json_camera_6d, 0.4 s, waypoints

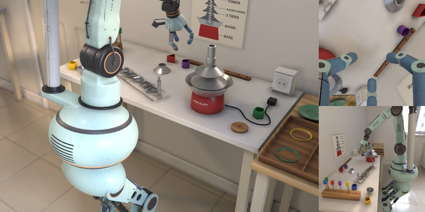R 95 -285 1649, 24 67 70, 56 -68 47, 58, tips 0 -37 147, 32 19 147, -32 19 146. Base. Camera 828, 0 -86 -52
{"arm": {"position": [0.095, -0.285, 1.649], "rotation": [-0.795, -0.281, 0.537, 0.559, -0.684, 0.468], "gripper": 0.058, "thumb": [0.000, -0.037, 0.147], "index": [0.032, 0.019, 0.147], "middle": [-0.032, 0.019, 0.146]}, "base": [0.000, 0.000, 0.000]}

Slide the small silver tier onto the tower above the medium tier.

{"arm": {"position": [0.038, -0.273, 1.793], "rotation": [-0.806, -0.347, 0.479, 0.570, -0.674, 0.471], "gripper": 0.058, "thumb": [0.000, -0.037, 0.147], "index": [0.032, 0.018, 0.147], "middle": [-0.032, 0.018, 0.147]}, "base": [0.000, 0.000, 0.000]}
